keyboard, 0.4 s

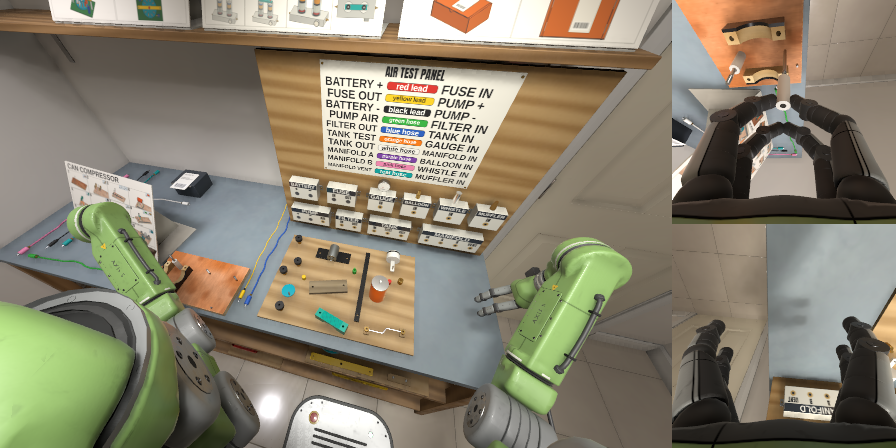R 453 594 241, 8 99 9, -99 6 15, 126, tips 18 -74 147, 18 74 147, -18 74 147, -18 -74 147. L -586 590 369, -37 91 15, -36 1 -93, 10, tips 18 12 146, 18 -14 146, -18 -6 146, -18 5 146. Base. Camera 744, 0 74 67, 100 0 0

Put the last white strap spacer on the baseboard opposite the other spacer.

L> f7 x10
